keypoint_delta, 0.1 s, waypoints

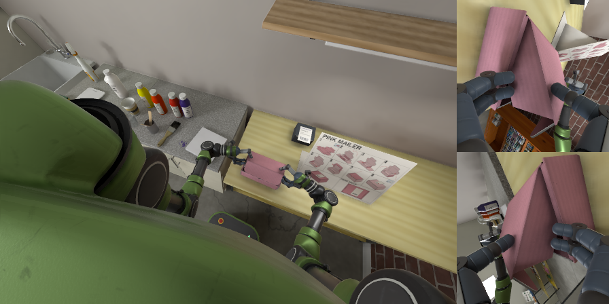R 283 809 295, -64 54 54, 32 83 -45, 49, tips 0 -34 130, 12 34 132, -12 32 131. L 115 810 375, 83 54 -15, 55 -83 4, 48, tips 0 33 130, 12 -32 131, -12 -33 131. Base. Camera 916, 0 89 46, 100 0 0

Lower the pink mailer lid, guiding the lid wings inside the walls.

R496502504515551482545528491t500501500i500499499m500500500 L505503498477549499465526527t500499500i500500500m500501500 B500500500
